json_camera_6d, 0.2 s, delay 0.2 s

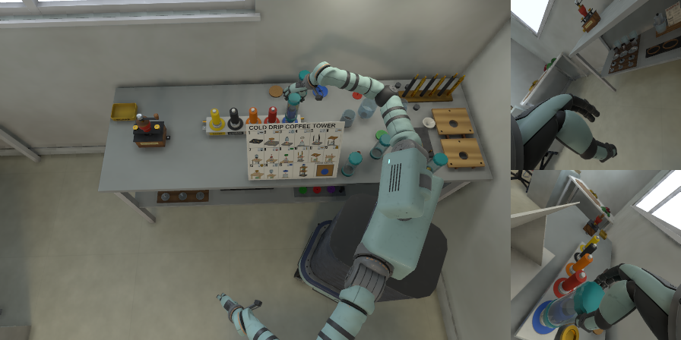R 171 -311 1431, 1 38 92, -98 -18 9, 53, tips 13 7 105, 18 73 105, 3 73 105. L -103 536 1318, 1 40 92, 81 53 -25, 51, tips 13 -8 105, 18 -71 106, 4 -71 105. Base. Camera 1419, -1 -40 -92
{"right": {"position": [0.171, -0.311, 1.431], "rotation": [-0.205, 0.906, -0.370, -0.979, -0.185, 0.091], "gripper": 0.053, "thumb": [0.013, 0.007, 0.105], "index": [0.018, 0.073, 0.105], "middle": [0.003, 0.073, 0.105]}, "left": {"position": [-0.103, 0.536, 1.318], "rotation": [0.584, -0.746, 0.319, 0.811, 0.530, -0.246], "gripper": 0.051, "thumb": [0.013, -0.008, 0.105], "index": [0.018, -0.071, 0.106], "middle": [0.004, -0.071, 0.105]}, "base": [0.000, 0.000, 0.000]}

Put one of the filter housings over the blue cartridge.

{"right": {"position": [0.172, -0.299, 1.459], "rotation": [-0.206, 0.906, -0.369, -0.978, -0.185, 0.091], "gripper": 0.038, "thumb": [0.014, 0.022, 0.103], "index": [0.017, 0.064, 0.105], "middle": [0.003, 0.067, 0.105]}, "left": {"position": [-0.103, 0.536, 1.318], "rotation": [0.584, -0.746, 0.319, 0.812, 0.530, -0.246], "gripper": 0.051, "thumb": [0.013, -0.008, 0.105], "index": [0.018, -0.072, 0.106], "middle": [0.004, -0.071, 0.105]}, "base": [0.000, 0.000, 0.000]}
